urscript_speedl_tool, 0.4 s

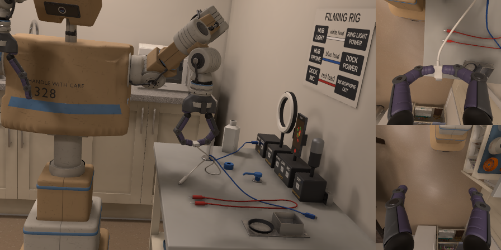R -453 236 1002, 0 100 0, 99 0 13, 126, tips 0 -74 146, 0 74 147. L 55 343 1047, 0 100 0, 95 0 30, 10, tips 0 14 128, 0 -14 129. Base. Camera 533, 3 26 96, 99 -11 0

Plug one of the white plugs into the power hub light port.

speedl(in_tool([0.000, 0.000, 0.000, 0.00, 0.00, 0.00]), a=5) # right
rq_move(0) # right
set_thumb([0.000, 0.000, 0.000]) # right
set_index([0.000, 0.000, 0.000]) # right
speedl(in_tool([0.001, -0.002, 0.001, 0.00, 0.00, 0.00]), a=5) # left
rq_move(255) # left
set_thumb([0.000, 0.000, 0.000]) # left
set_index([0.000, 0.000, 0.000]) # left
set_base([0.000, 0.000, 0.000])
